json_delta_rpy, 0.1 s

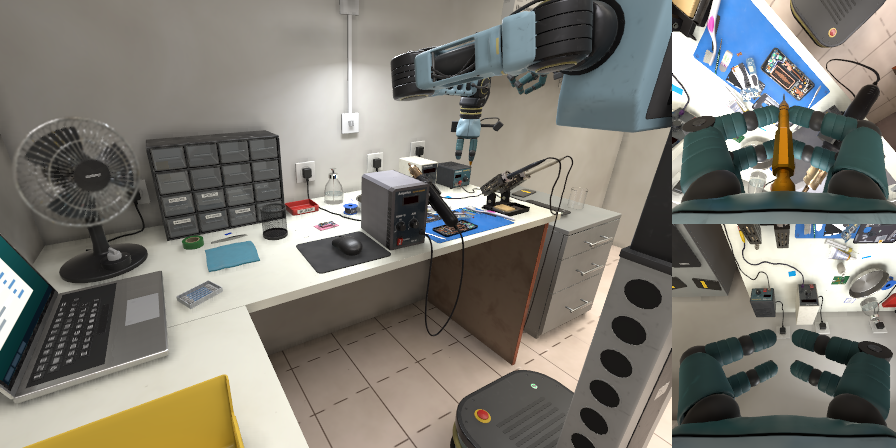R 471 -224 1169, 57 0 -82, 0 100 0, 12, tips 19 -14 109, 19 15 109, -19 14 109, -19 -14 109. L 424 29 974, 3 -3 -100, -68 74 -4, 4, tips 19 10 109, 19 -11 109, -19 -5 108, -19 6 107. Base. Camera -335 847 1214, 83 -41 -39, -45 -89 -2

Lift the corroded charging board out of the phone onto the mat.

{"left": {"position": {"x": -0.9, "y": -3.5, "z": -15.8}, "rotation": {"roll": 0.1, "pitch": 0.2, "yaw": 0.0}, "grip": 0.00}}
